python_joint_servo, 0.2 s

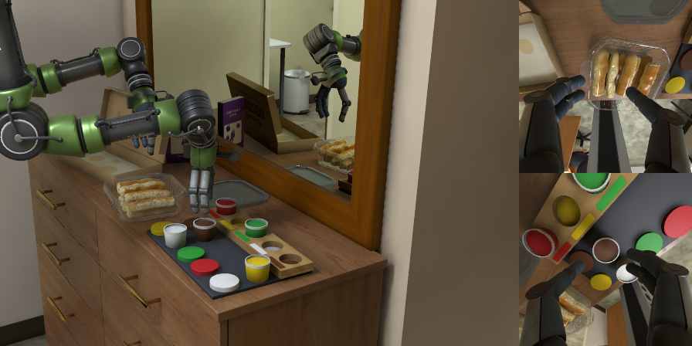R joints 26 0 100 37 -84 113, 477 -342 1004, 1 0 -100, -74 -67 0, 59, tips 0 -39 145, 12 37 146, -12 37 146. L joints -22 14 90 41 -93 107, 505 -32 1052, -1 -4 -100, -19 -98 4, 58, tips 0 38 146, 12 -37 146, -12 -37 147. Torso joints 840. Base. Camera -336 -1530 1588, 60 73 -34, 78 -63 2
right.servo_j([0.457, -0.003, 1.747, 0.646, -1.463, 1.965])
right.gripper.move(0.059)
right.move_thumb(0.000, -0.039, 0.145)
right.move_index(0.012, 0.037, 0.146)
right.move_middle(-0.012, 0.037, 0.146)
left.servo_j([-0.381, 0.248, 1.565, 0.718, -1.620, 1.874])
left.gripper.move(0.058)
left.move_thumb(0.000, 0.038, 0.146)
left.move_index(0.012, -0.037, 0.146)
left.move_middle(-0.012, -0.037, 0.147)
torso.move(0.840)
base.move(0.000, 0.000, 0.000)

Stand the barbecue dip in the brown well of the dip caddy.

right.servo_j([0.457, -0.001, 1.675, 0.649, -1.414, 1.928])
right.move_thumb(0.000, -0.038, 0.145)
right.move_index(0.012, 0.038, 0.146)
right.move_middle(-0.012, 0.037, 0.147)
left.move_thumb(0.000, 0.039, 0.146)
left.move_middle(-0.012, -0.038, 0.147)
